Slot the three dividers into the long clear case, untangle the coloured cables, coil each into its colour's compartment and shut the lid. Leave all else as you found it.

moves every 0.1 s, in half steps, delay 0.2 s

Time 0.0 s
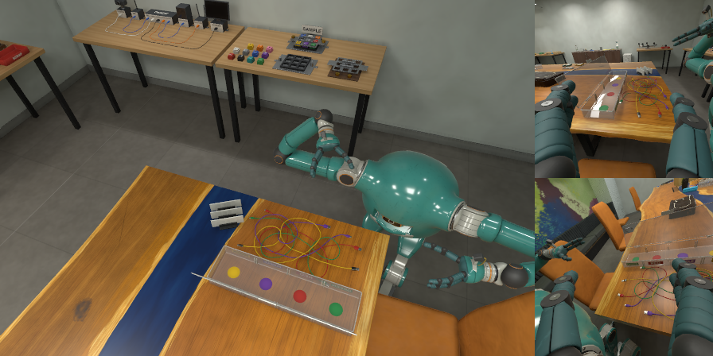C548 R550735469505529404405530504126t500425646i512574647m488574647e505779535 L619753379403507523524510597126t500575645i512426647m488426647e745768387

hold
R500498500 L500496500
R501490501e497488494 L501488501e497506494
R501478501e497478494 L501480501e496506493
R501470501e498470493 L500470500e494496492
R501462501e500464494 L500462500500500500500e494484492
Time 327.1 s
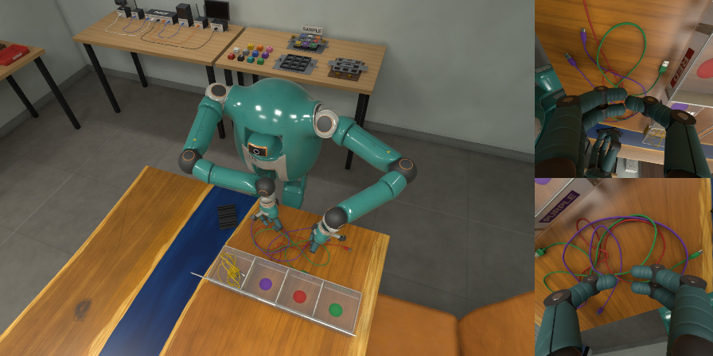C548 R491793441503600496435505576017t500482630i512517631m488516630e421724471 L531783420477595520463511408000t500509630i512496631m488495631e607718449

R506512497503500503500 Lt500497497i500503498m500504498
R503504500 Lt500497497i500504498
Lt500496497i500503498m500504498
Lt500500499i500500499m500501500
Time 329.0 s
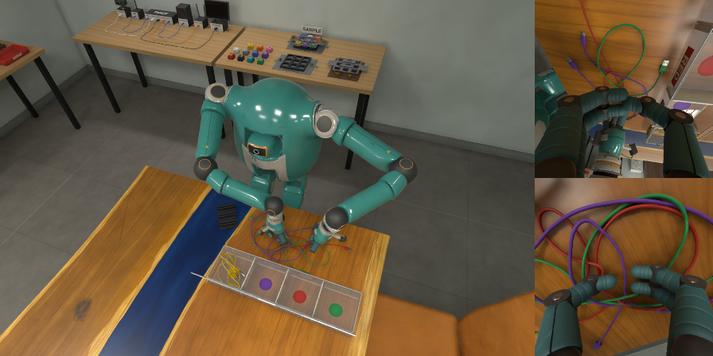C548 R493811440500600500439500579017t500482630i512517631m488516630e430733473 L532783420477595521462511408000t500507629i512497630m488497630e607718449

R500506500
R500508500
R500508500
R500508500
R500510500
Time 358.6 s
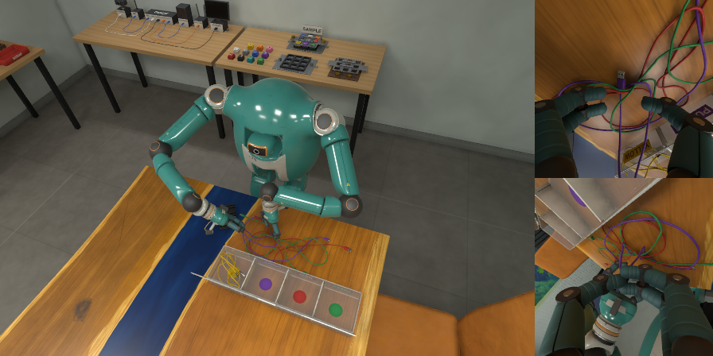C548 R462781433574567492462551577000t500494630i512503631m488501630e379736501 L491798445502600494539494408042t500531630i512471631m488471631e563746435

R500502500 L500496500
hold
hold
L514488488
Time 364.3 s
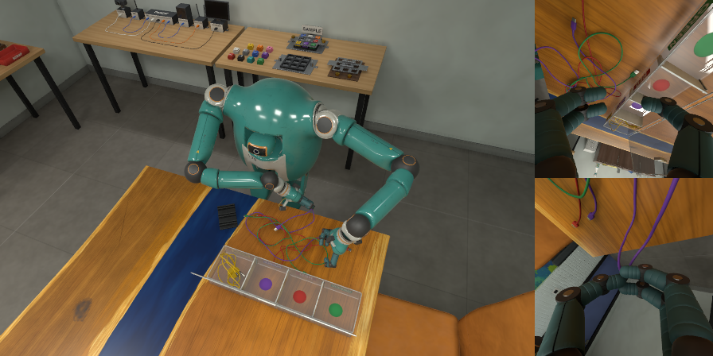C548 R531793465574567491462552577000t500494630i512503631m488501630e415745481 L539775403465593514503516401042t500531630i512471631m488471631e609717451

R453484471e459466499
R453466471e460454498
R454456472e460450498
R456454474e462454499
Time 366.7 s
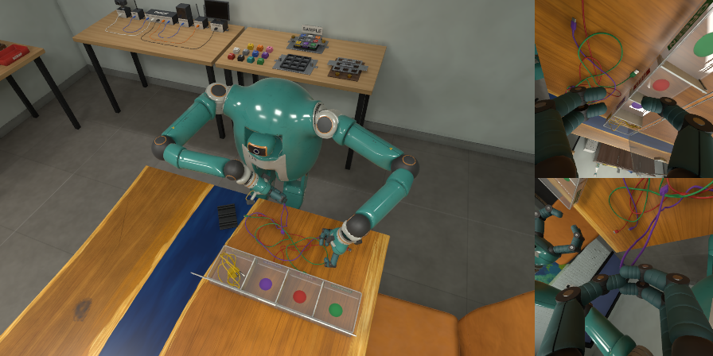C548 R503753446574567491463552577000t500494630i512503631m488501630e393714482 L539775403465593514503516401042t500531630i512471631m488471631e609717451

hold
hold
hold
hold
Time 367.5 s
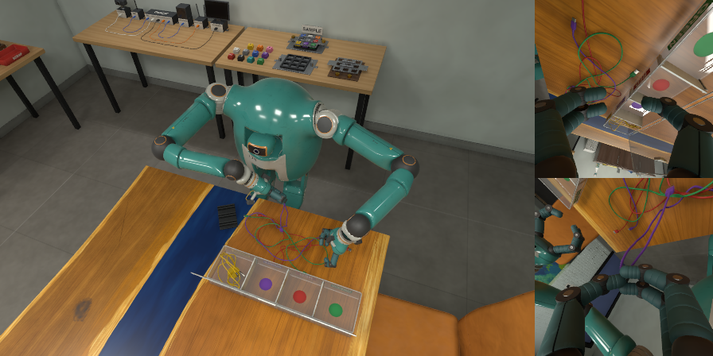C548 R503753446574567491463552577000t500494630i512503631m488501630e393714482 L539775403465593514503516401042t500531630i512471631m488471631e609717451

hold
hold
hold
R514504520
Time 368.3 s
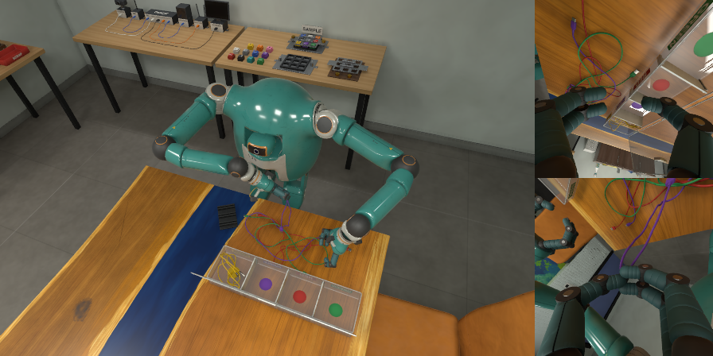C548 R509754453574567491463552577000t500494630i512503631m488501630e395712481 L539775403465593514503516401042t500531630i512471631m488471631e609717451

R550514552
R556520540
R561524529
R565526516
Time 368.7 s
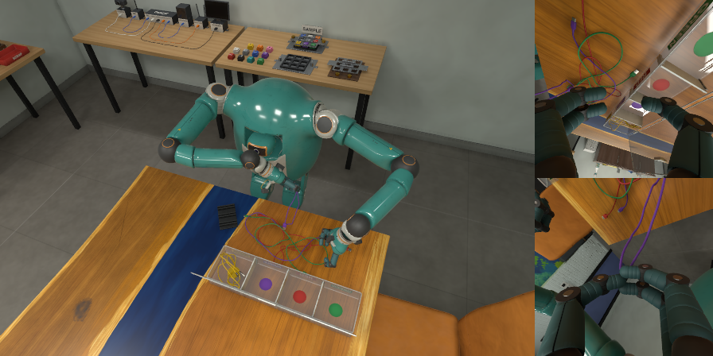C548 R520758464574567491463552577000t500494630i512503631m488501630e403714476 L539775403465593514503516401042t500531630i512471631m488471631e609717451

R568526507
R568528502e568524482
R568530496e568520485
R565532491
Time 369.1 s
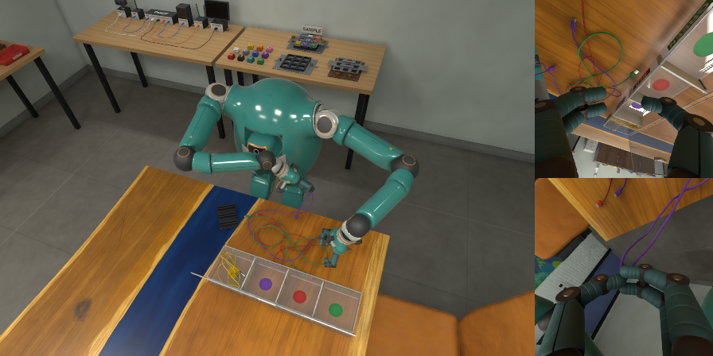C548 R535764466574567491462552577000t500494630i512503631m488501630e418720472 L539775403465593514503516401042t500531630i512471631m488471631e609717451

R563532486
R562534482
R562536479
R559538476e562514502
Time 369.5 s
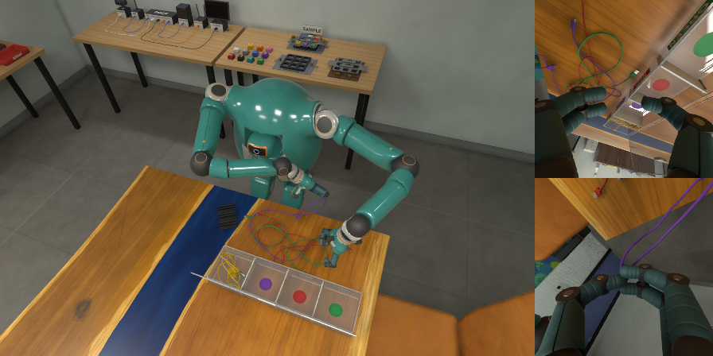C548 R549772463574567491462552577000t500494630i512503631m488501630e432726470 L539775403465593514503516401042t500531630i512471631m488471631e609717451

R558536475
R556536474
R558538472
R556538471
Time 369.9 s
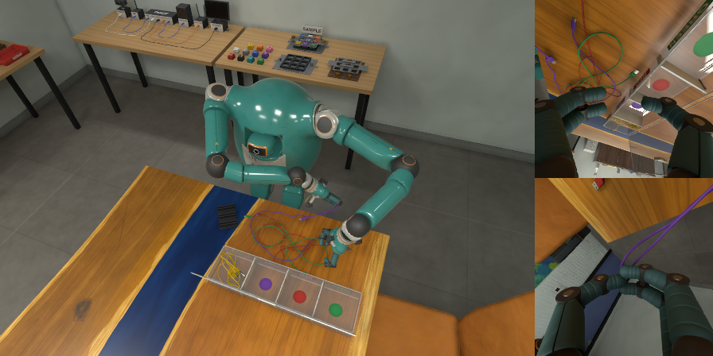C548 R562780457574567491462552577000t500494630i512503631m488501630e446729471 L539775403465593514503516401042t500531630i512471631m488471631e609717451

R553538471
R543532475
R529522481
R515512490501502499500
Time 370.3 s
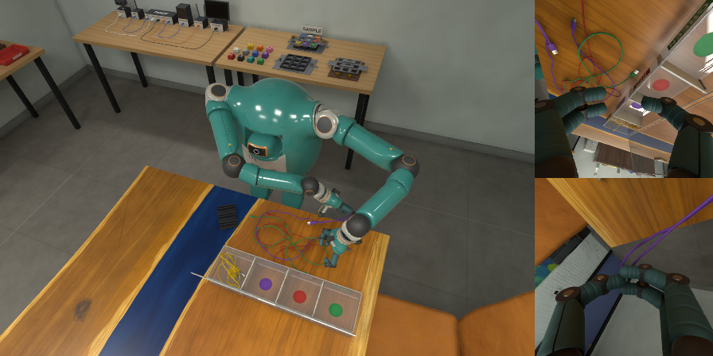C548 R573788451574567491462552577000t500494630i512503631m488501630e460733475 L539775403465593514503516401042t500531630i512471631m488471631e609717451

R504504496
R500500497500500500500
hold
hold
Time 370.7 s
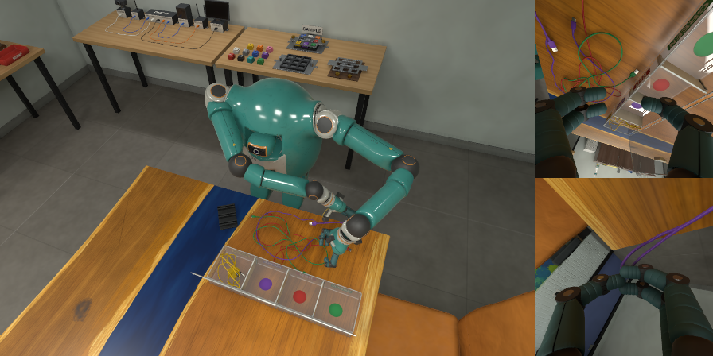C548 R575790450574567491463552577000t500494630i512503631m488501630e463735477 L539775403465593514503516401042t500531630i512471631m488471631e609717451

R487514499500502508500
R470528496499504516500
R460538495497506520500
R459540494499506521500
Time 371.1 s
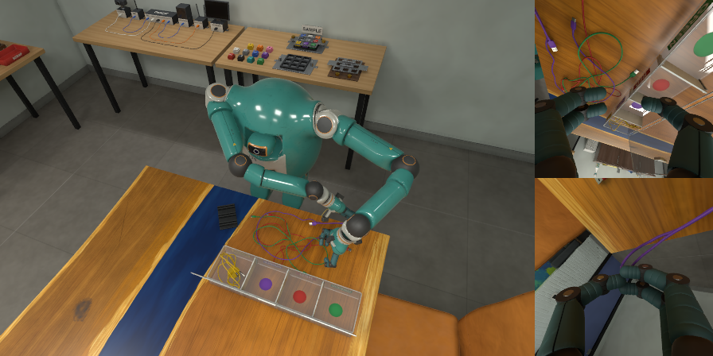C548 R572793449570571490461550577000t500494630i512503631m488501630e462734476 L539775403465593514503516401042t500531630i512471631m488471631e609717451

R460538495500504520500
R465532496502504518500
R469530498503504517500
R469528498503504514500
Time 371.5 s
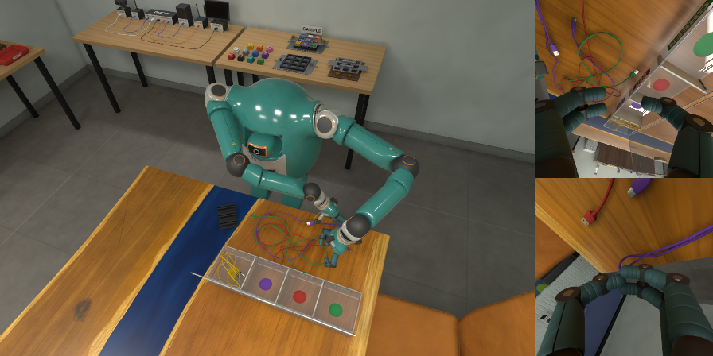C548 R563801448558580488457544579000t500494630i512503631m488501630e461732475 L539775403465593514503516401042t500531630i512471631m488471631e609717451

R472526498503504514500
R477522498503502511500
R487512499502500507500
hold
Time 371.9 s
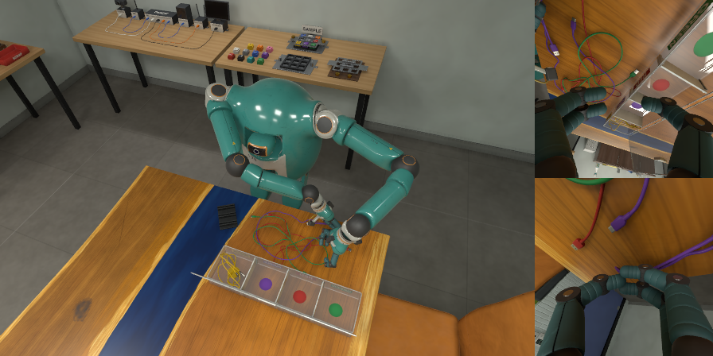C548 R557806447550586488455537581000t500494630i512503632m488501630e461732475 L539775403465593514503516401042t500531630i512471631m488471631e609717451

hold
hold
hold
hold
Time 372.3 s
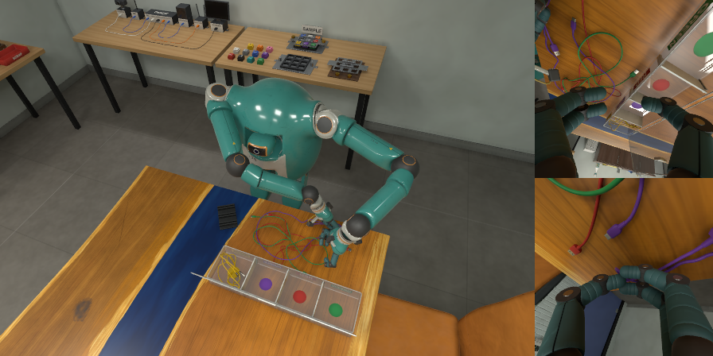C548 R556807447549587488454537581000t500494630i512503631m488501630e461732475 L539775403465593514503516401042t500531630i512471631m488471631e609717451

Rt500504497i500496497m500499499
Rt500495499i500506499m500509501
Rt500484501i500518499m500518501
Rt500479502i500522500m500523501
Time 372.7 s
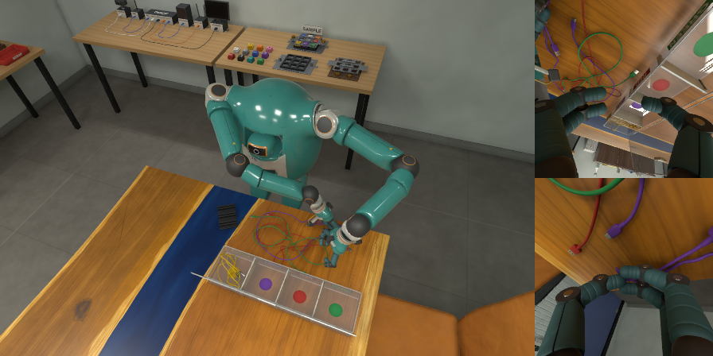C548 R556807447549587488454537581000t500494629i512504631m488502630e461732475 L539775403465593514503516401042t500531630i512471631m488471631e609717451

Rm500518500
hold
hold
Rt500499499m500502500
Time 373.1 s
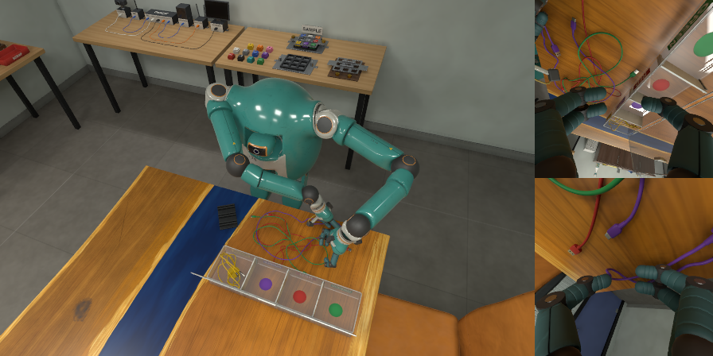C548 R556807447549587488454537581034t500474631i512524631m488524630e461732475 L539775403465593514503516401042t500531630i512471631m488471631e609717451

hold
Rt500500499
hold
hold
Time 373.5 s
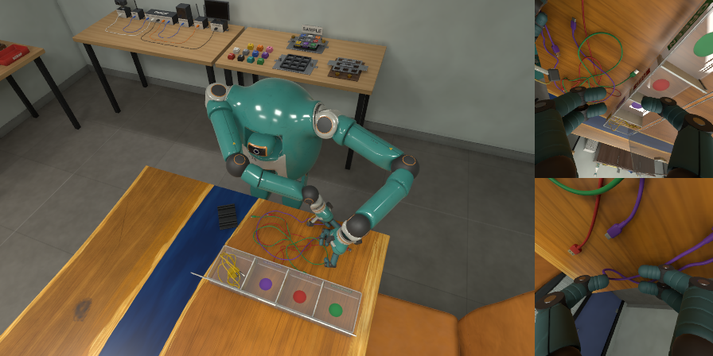C548 R556807447549587488454537581036t500473630i512526631m488526630e461732475 L539775403465593514503516401042t500531630i512471631m488471631e609717451

hold
hold
hold
hold
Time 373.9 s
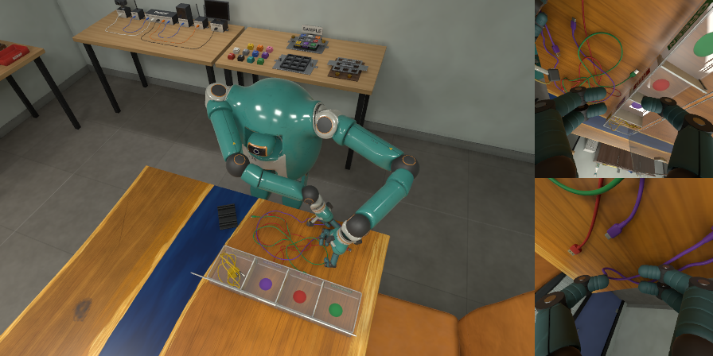C548 R556807447549587488454537581036t500473630i512526631m488526630e461732475 L539775403465593514503516401042t500531630i512471631m488471631e609717451

hold
hold
hold
R500496500
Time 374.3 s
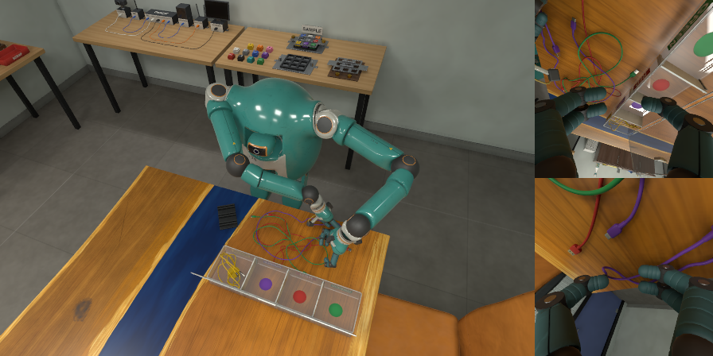C548 R556807447549587488454537581036t500473630i512526631m488526630e461732475 L539775403465593514503516401042t500531630i512471631m488471631e609717451

R500492500
R500486500
R499480501
R499470501
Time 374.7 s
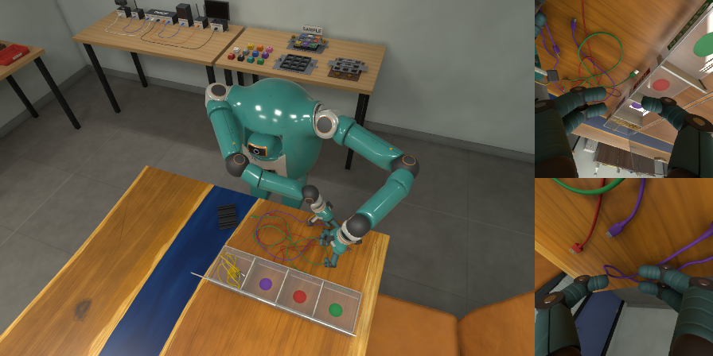C548 R556805447549587488454537581036t500473630i512526631m488526630e460731475 L539775403465593514503516401042t500531630i512471631m488471631e609717451

R500458500
R500448500
R500454500
R500476500
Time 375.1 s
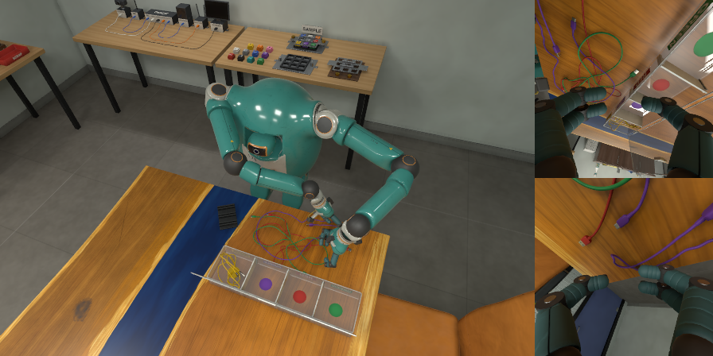C548 R556796448549587488454537581036t500473630i512526631m488526630e459726473 L539775403465593514503516401042t500531630i512471631m488471631e609717451

hold
hold
R482496505504510504500t500504500i500496500m500497500
R462490513510520510500t500505500i500495500m500495500e480470489
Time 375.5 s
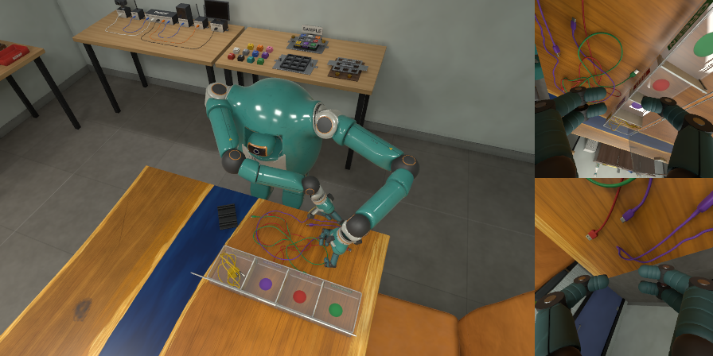C548 R556793448549587488454537581036t500473630i512526631m488526630e458724472 L539775403465593514503516401042t500531630i512471631m488471631e609717451

R442484522516528515500t500505500i500495500
R428482528520534520500i500495500m500495500
R423484531523538522500t500502500i500495500m500495500
R421490532523538522500t500502500m500495500
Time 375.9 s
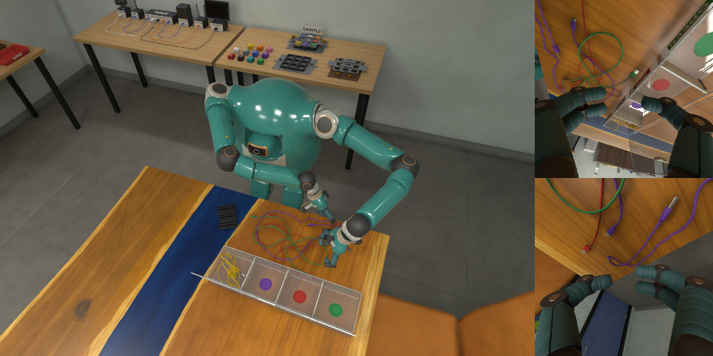C548 R544790452537592489470523592026t500478630i512520631m488521630e452717470 L539775403465593514503516401042t500531630i512471631m488471631e609717451

R424496532517536520500t500503500
R427502532512532517500t500501500m500501500
R428510534510530515500t500501499i500498499m500499500
R427516535509530517500t500502500i500499500
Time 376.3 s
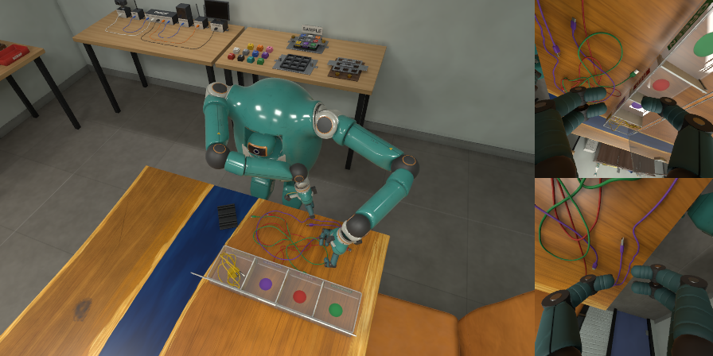C548 R527789459522597493494508599020t500480630i512517631m488517630e443712468 L539775403465593514503516401042t500531630i512471631m488471631e609717451

R428520534509530517500t500501499i500499499
R430520532509530517500t500502500i500501500
R431520534509530514500
R435518532509528514500
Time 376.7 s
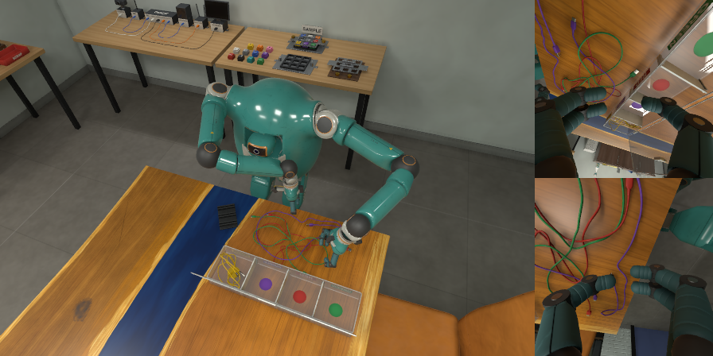C548 R511793467509600496517503599018t500481629i512516630m488516630e436711468 L539775403465593514503516401042t500531630i512471631m488471631e609717451

R448514525506520511500
R468510516504514507500
R485506507
hold
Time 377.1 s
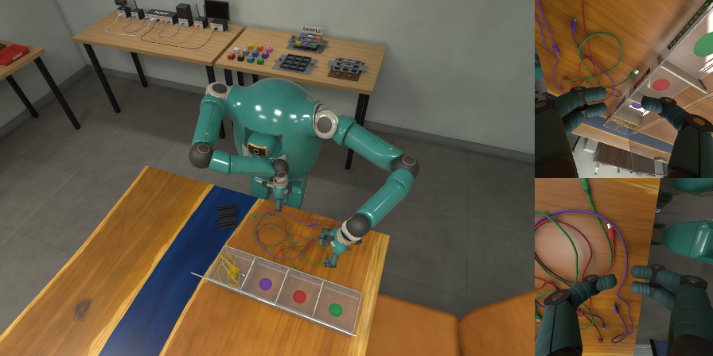C548 R500796473501600499533500594017t500483629i512517630m488516630e430712468 L539775403465593514503516401042t500531630i512471631m488471631e609717451

hold
hold
R501512501 L485508519499504496500t500494500i500505500m500505500
R501524504500502500500 L467518540496506490500
R501532504e511514500 L453526557493508487500t500495499i500505500m500505500
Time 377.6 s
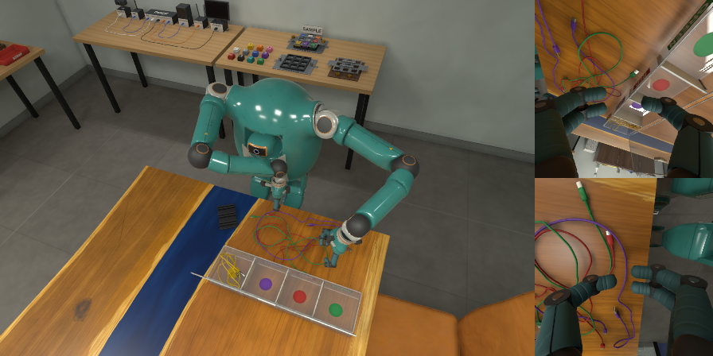C548 R499797473500600500534500594017t500483629i512517630m488516630e430712469 L538775405466593514502515401041t500530630i512472631m488472631e609717451

R503532503500502500500 L444530566491510486500t500497499i500505500m500505500
R503532503 L443532570491510486500i500505500m500505500
R500532503 L440532570491510486500t500498500i500505500m500505500
R501528501 L440532570491510486500t500497500i500505500m500505500
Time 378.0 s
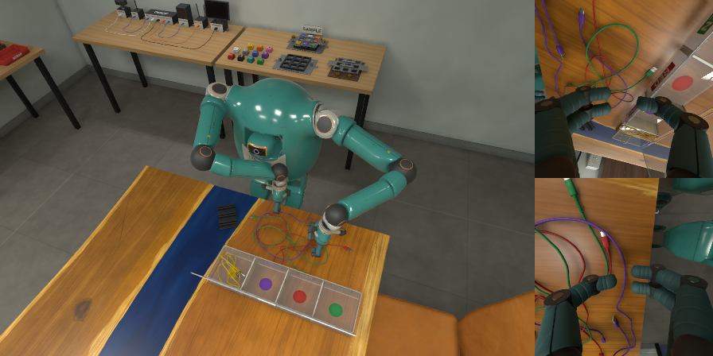C548 R499804474500600500535500594017t500483629i512517630m488516630e432716469 L526782419477597510496509400029t500524629i512478631m488478631e606721448

R501526501 L442534572493510485500t500497500i500505500m500505500
R500522500 L447538563493508485500t500496500i500505500m500505500
R500518500 L454542550494506486500t500496500i500505500m500505500
R500510500 L462548539496504487500t500496500i500505500m500505500
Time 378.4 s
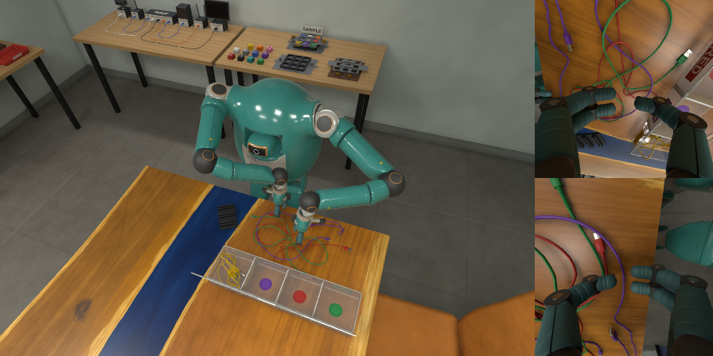C548 R500810474500600500535500594017t500483629i512517630m488516630e433720469 L514789434489599504490503401020t500521630i512484631m488484631e595731442

L469552529496502487500t500496500i500505500m500505500
L475546520496500490500t500496500i500505500m500505500
L482534516496500493500t500496500i500505500m500505500
L492518509t500495500i500505500m500505500
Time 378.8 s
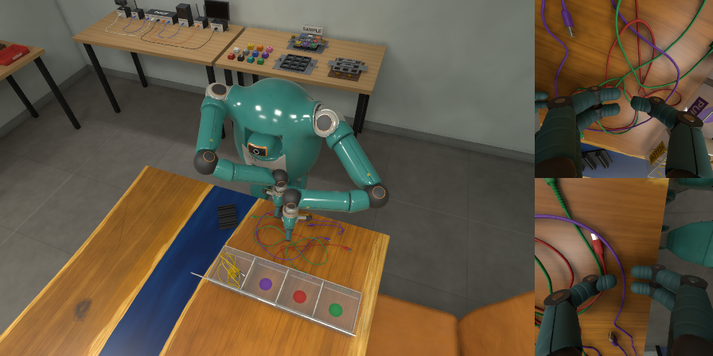C548 R500812474500600500535500594017t500483629i512517630m488516630e433721469 L507800440498600501488501401009t500516630i512490631m488489631e583741439

Lt500495500i500505500m500505500
Lt500495500
L500500500t500495500
Lt500495500
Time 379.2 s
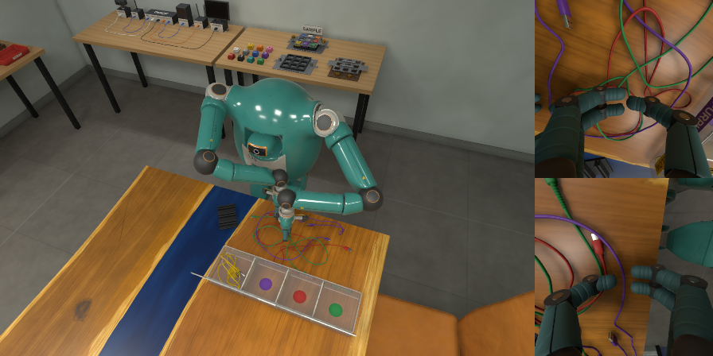C548 R500811474500600500535500594017t500483629i512517630m488516630e433721469 L506802441500600500488500401000t500510630i512495631m488495631e581743439

R500504500 Lt500499499i500502499m500502499
R500508500 Lt500498497i500503498m500503498
R500508500 Lt500497497i500504498m500504498
R500508500 Lt500496497i500504498m500504498
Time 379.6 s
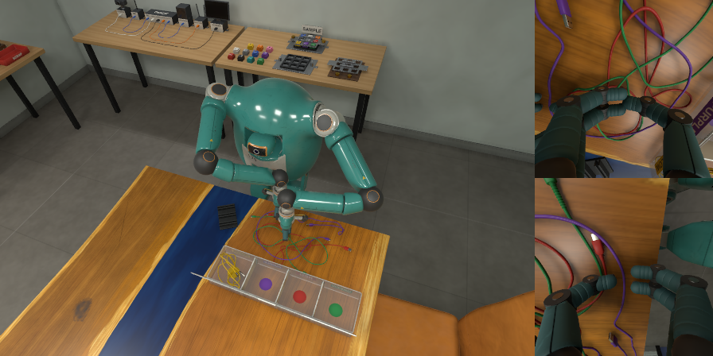C548 R500812474500600500535500594017t500483629i512517630m488516630e433722469 L506802441500600500488500401000t500507629i512497630m488497630e581743439

R500508500500502500500 Lt500499500i500501500m500501500
R501508501 Li500499500
R500500500500500500500
Rm500501501 Lm500500499
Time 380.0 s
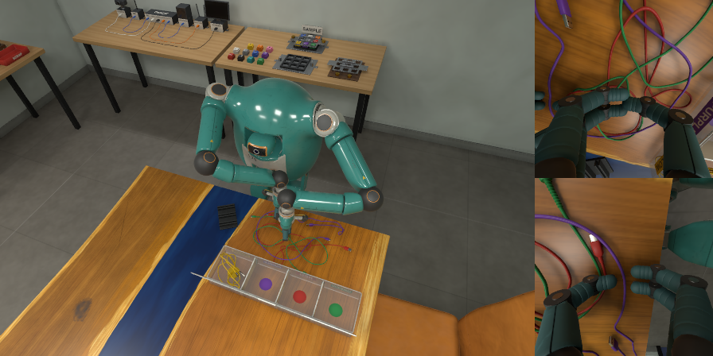C548 R499814474500600500536500593017t500483629i512516630m488516630e433722470 L506802441500600500488500401000t500507629i512497630m488498630e581743439

Rt500500501 Li500501499
hold
Rt500499501 Li500501500m500501500
hold
R501500501t500504501i500496501m500495500 Lm500501500
hold
Rt500505500i500495500m500494500
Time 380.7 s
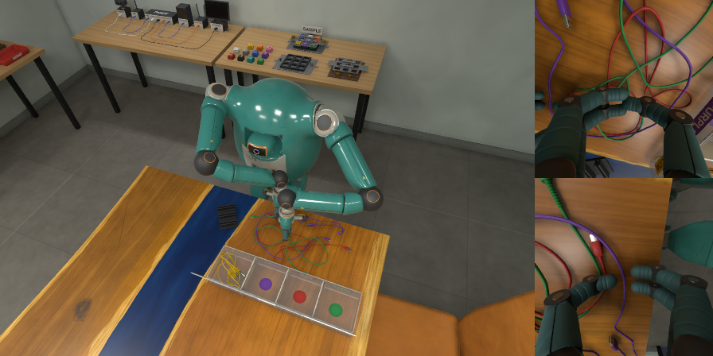C548 R499813474500600500535500594016t500483630i512516630m488516631e433722470 L506802441500600500488500401000t500507629i512497630m488497630e581743439

Rt500504500i500494500m500494500
Rt500504500i500495500m500495500
Rt500504500i500495500m500494500
Rt500504500i500494500m500494500
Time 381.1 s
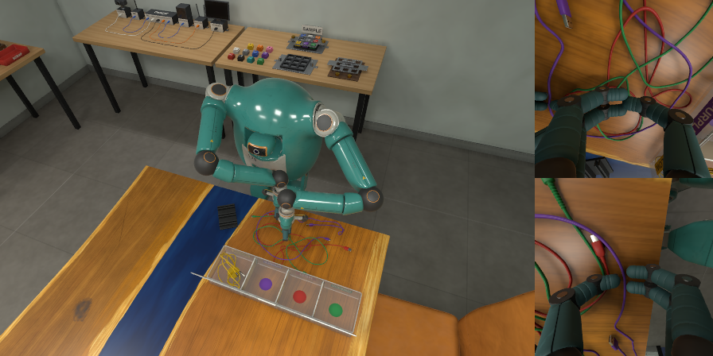C548 R500813474500600500535500594005t500488630i512510631m488509631e433722469 L506802441500600500488500401000t500507629i512497630m488497630e581743439

Rt500505499m500494499
Rt500505499i500494499m500494499
Rt500501499i500499499m500499499
R500504500t500504497i500496497m500497498
